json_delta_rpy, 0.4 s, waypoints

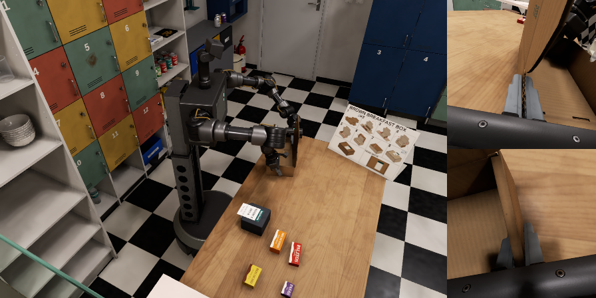R 491 -107 25, 42 1 -91, 3 -100 0, 9. L 555 134 56, 3 -99 -16, -100 -3 0, 3. Base. Camera 474 -1444 1305, -18 75 -64, 98 20 -3

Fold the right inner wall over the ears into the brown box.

{"right": {"position": {"x": -0.2, "y": 2.3, "z": -2.0}, "rotation": {"roll": -0.5, "pitch": 1.5, "yaw": -1.5}, "grip": 0.04}, "left": {"position": {"x": -1.6, "y": 10.7, "z": 0.6}, "rotation": {"roll": 0.5, "pitch": 0.2, "yaw": -0.5}, "grip": 0.17}, "base": {"forward": 0.1, "left": 0.0, "turn_left": 0.0}}
